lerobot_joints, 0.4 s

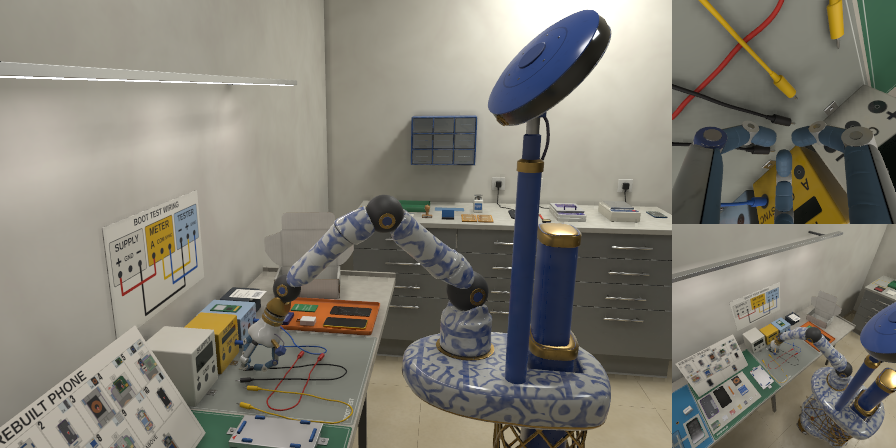R joints -30 40 -18 97 29 20 -23, 636 178 45, 43 12 -90, 86 26 44, 20, tips 0 -18 133, 16 9 133, -15 9 133. Torso joints 536. Base. Camera 115 1413 771, 21 -95 -24, -98 -21 -2
{"j1.pos": -30.4, "j2.pos": 40.1, "j3.pos": -17.7, "j4.pos": 96.9, "j5.pos": 29.2, "j6.pos": 19.9, "j7.pos": -22.8, "grip.pos": 14, "thumb_x.pos": 0.0, "thumb_y.pos": -17.9, "thumb_z.pos": 132.6, "index_x.pos": 15.6, "index_y.pos": 8.9, "index_z.pos": 132.6, "middle_x.pos": -15.3, "middle_y.pos": 8.9, "middle_z.pos": 132.9, "t1.pos": 536.2, "forward.pos": 0.0, "left.pos": 0.0, "turn_left.pos": 0.0}

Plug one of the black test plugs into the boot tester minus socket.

{"j1.pos": -29.0, "j2.pos": 41.2, "j3.pos": -15.9, "j4.pos": 96.8, "j5.pos": 29.8, "j6.pos": 18.9, "j7.pos": -24.0, "grip.pos": 14, "thumb_x.pos": 0.0, "thumb_y.pos": -17.7, "thumb_z.pos": 132.6, "index_x.pos": 15.8, "index_y.pos": 8.8, "index_z.pos": 133.2, "middle_x.pos": -15.0, "middle_y.pos": 8.7, "middle_z.pos": 133.0, "t1.pos": 536.2, "forward.pos": -0.2, "left.pos": 0.1, "turn_left.pos": 0.0}
